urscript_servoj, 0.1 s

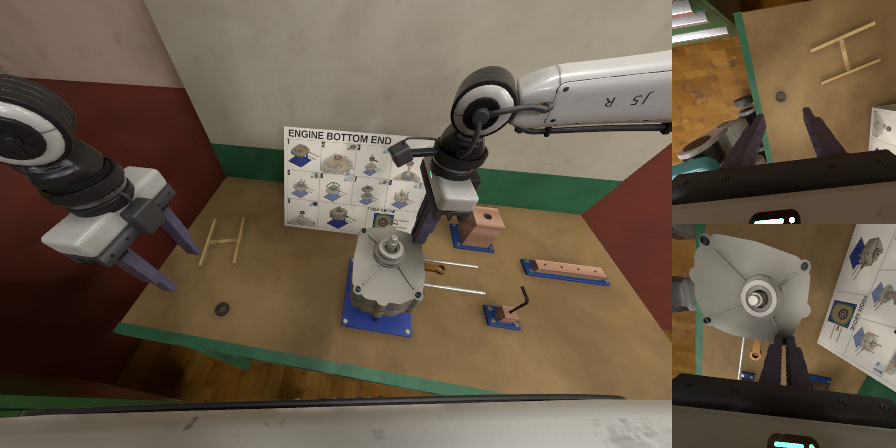R joints 116 41 -117 112 -75 75 160, 418 -179 178, 0 0 -100, 99 -10 0, 7. L joints 113 67 -107 129 100 -88 -40, 345 271 196, 0 0 -100, 98 -17 0, 62. Torso joints 386. Base. Camera 146 -1 550, 63 -1 -77, -2 -100 0
servoj([2.0252, 0.7210, -2.0428, 1.9517, -1.3033, 1.3058, 2.7874]) # right
rq_move(240) # right
servoj([1.9763, 1.1768, -1.8622, 2.2452, 1.7455, -1.5431, -0.7024]) # left
rq_move(132) # left
set_torso([0.386])
set_base([0.000, 0.000, 0.0000])

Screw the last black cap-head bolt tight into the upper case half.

servoj([2.0308, 0.7152, -2.0468, 1.9469, -1.2993, 1.3100, 2.8748]) # right
rq_move(210) # right
set_base([0.000, 0.000, -0.0003])
